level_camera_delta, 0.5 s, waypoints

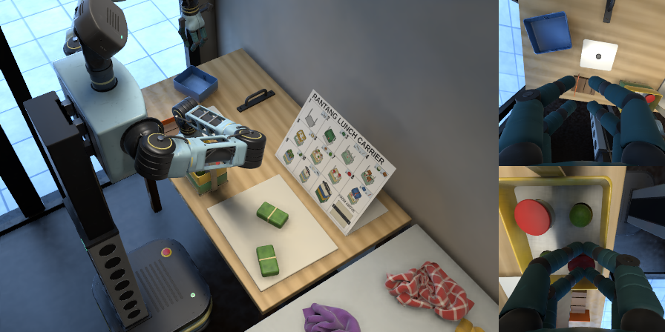R -198 1393 1167, 0 100 0, -84 0 -55, 0, tips 19 -5 131, 19 8 131, -19 10 130, -19 -4 130. L -195 1167 1493, 0 100 0, 68 0 -74, 15, tips 19 15 131, 19 -15 131, -19 -15 131, -19 15 131. Base. Camera 2312, 0 78 63, 100 0 0

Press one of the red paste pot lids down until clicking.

R500513499500500500501t500503499i500495498m500498499r500502499 L500500500500500500501t500501500i500500500m500500500r500500500 B500500500
